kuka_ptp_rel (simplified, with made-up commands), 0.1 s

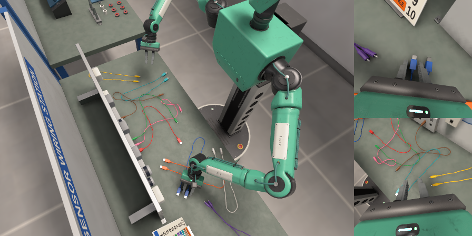R joints 72 99 -104 125 98 -32 -39, 400 -409 179, 35 45 -82, 79 -61 0, 27. L joints 61 51 -104 101 25 -70 116, 569 364 16, 44 36 -82, 64 -77 1, 29. Torso joints 715. Base. Camera 754 497 1216, -26 -40 -88, -87 49 3

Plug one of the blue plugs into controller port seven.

L: GRIP(1.7)
